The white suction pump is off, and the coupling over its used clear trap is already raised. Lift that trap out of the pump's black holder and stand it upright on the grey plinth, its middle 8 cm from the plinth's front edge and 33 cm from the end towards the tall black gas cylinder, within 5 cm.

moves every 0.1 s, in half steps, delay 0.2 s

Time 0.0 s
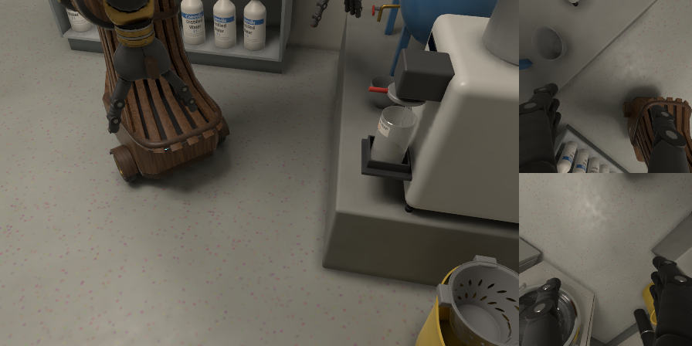C545 R447614408500600500582500557126t500425645i523574647m500574647r477574647e401584475 L553626543500600500418500442126t500576645i523426647m500426647r477426647e521567623

hold
R500502500 L500502500
R500512500e500512500 L500512500e500512500
R500526500e500528500 L500524500e502526501
R500536500e500538500 L500536500e500538500
R500544500e499542502 L500546500e496544499
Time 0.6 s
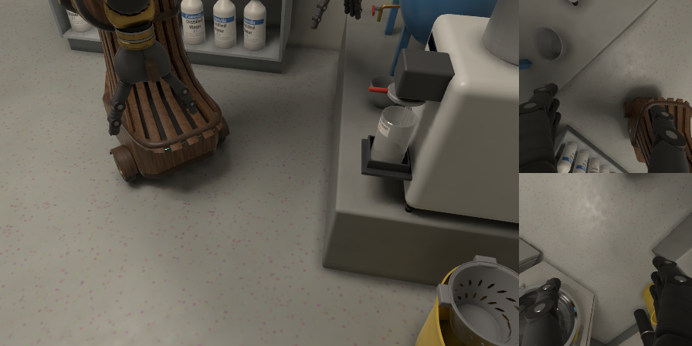C545 R447618408500600500582500557126t500425645i523574647m500574647r477574647e401587475 L553629544500600500418500442126t500576645i523426647m500426647r477426647e521571623

R500550500e498544503 L500552500e492550497
R499546502e499542502 L500546500e496546499
R499540502e500540500 L500538500e500540500
R500538500e500540500 L500536500e502538501
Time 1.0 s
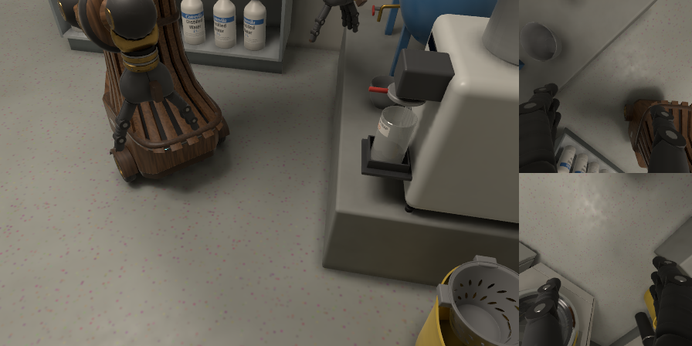C545 R447628408500600500582500557126t500425645i523574647m500574647r477574647e400596475 L553640543500600500418500443126t500576645i523426647m500426647r477426647e520581623

R500540500e500540500 L500538500e500540500
R500540500e500540500 L500540500e500540500
R500540500e500540500 L500540500e500540500
R500538500e500540500 L499538502e500540500
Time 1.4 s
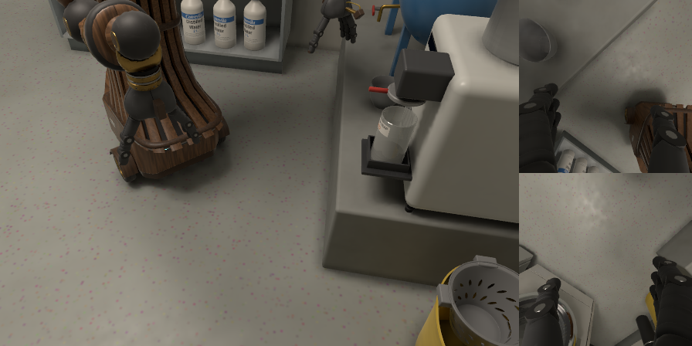C545 R447637408500600500582500557126t500425645i523574647m500574647r477574647e400605475 L553649543500600500418500443126t500576645i523426647m500426647r477426647e520590623

R500536500e500540500 L499536502e502538501
R500536500e500540500 L500538500e502538501
R500538500e500540500 L500540500e500540500
R500540500e500540500 L500540500e500540500
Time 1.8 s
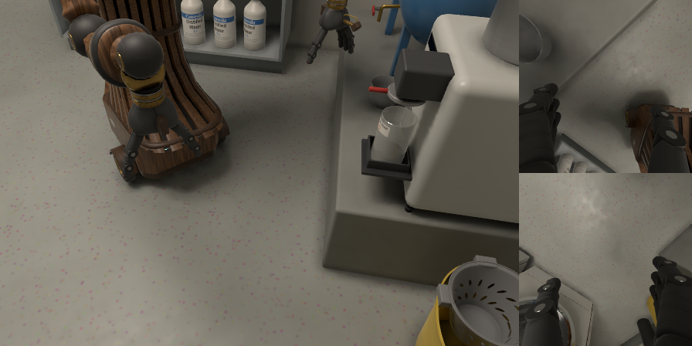C545 R447647408500600500582500557126t500425645i523574647m500574647r477574647e400614475 L553659543500600500418500442126t500576645i523426647m500426647r477426647e520599623

R499536502e500540500 L500536500e502538501
R499526502e501538498 L500526500e508530503
R500514500e501524498 L500514500e508518503
hold
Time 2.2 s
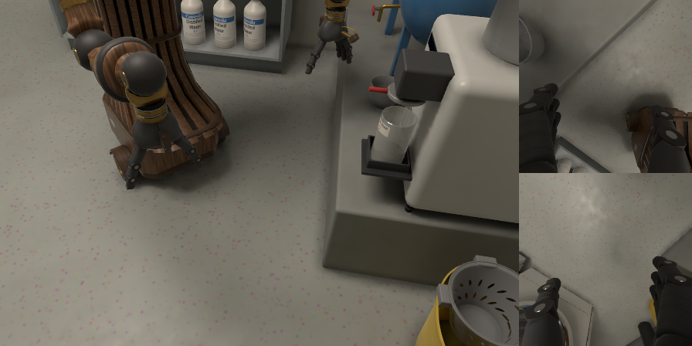C545 R447654408500600500582500557126t500425645i523574647m500574647r477574647e401623475 L553666544500600500418500442126t500576645i523426647m500426647r477426647e521607623

R500500500
hold
hold
hold
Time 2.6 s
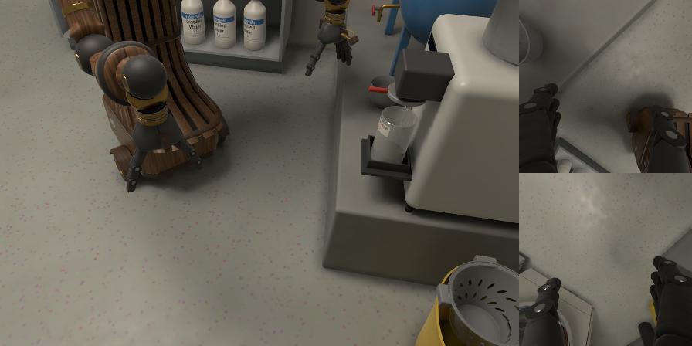C545 R447654408500600500582500557126t500425645i523574647m500574647r477574647e401624475 L553666543500600500418500442126t500576645i523426647m500426647r477426647e521607623

L499500492492500497500
L498500483485502490500
L500500474477504487500
L502500466471504485500
L500500462467504487500
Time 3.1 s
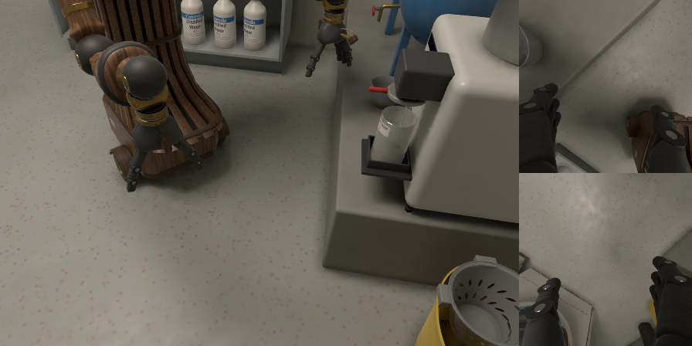C545 R447654408500600500582500557126t500425645i523574647m500574647r477574647e401624475 L553666541505600492418499443126t500576645i523426647m500426647r477426647e521605627

L501500460466506488500
L502500458464508487500
L501502457463508489500
L501502460465508490500
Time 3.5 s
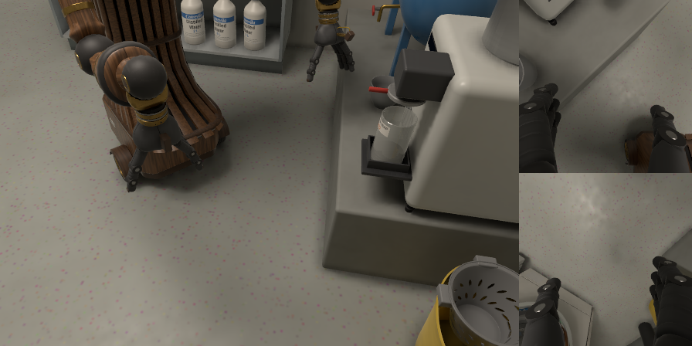C545 R447654408500600500582500557126t500425645i523574647m500574647r477574647e401624475 L554666531514594468415494448126t500576645i523426647m500426647r477426647e520602632

L501502460466506488500
L502502458464506487500
L501504460466506486500
L501504460467504484500
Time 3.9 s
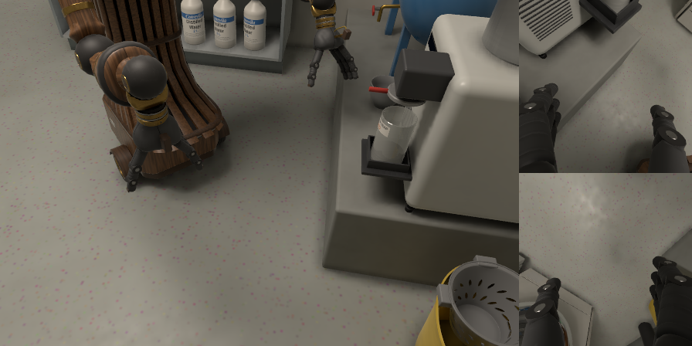C545 R447654408500600500582500557126t500425645i523574647m500574647r477574647e401624475 L554666521519580443411489455126t500576645i523426647m500426647r477426647e514604634

L501502460467500484500
L499502459465498483500
L499504459466496481500
L499504459469492481500
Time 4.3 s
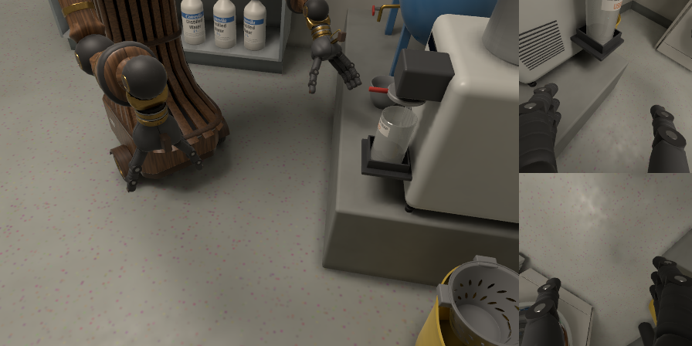C545 R447654408500600500582500557126t500425645i523574647m500574647r477574647e401624475 L555666512526561425409489460126t500576645i523426647m500426647r477426647e502614631

L501502457472488480500
L501502457474484482500
L499502456475482480500
L499502453476478481500
